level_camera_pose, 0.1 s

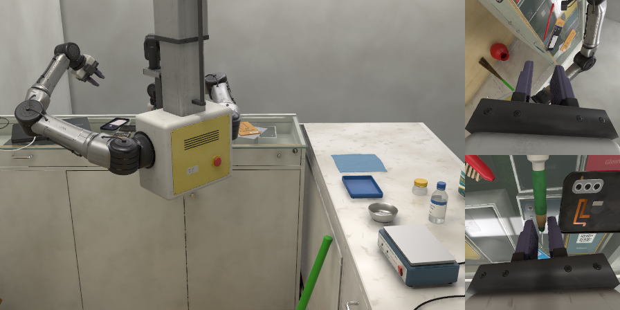R -359 852 2582, 0 100 -1, -99 0 -12, 18. L -549 546 2237, 50 73 47, 53 -69 50, 28. Base. Camera 866, 0 36 93, 100 1 0
R410713896500600499401500488018 L363637809550573547553431550028 B500500500

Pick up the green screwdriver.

R410713896500600499401500488011
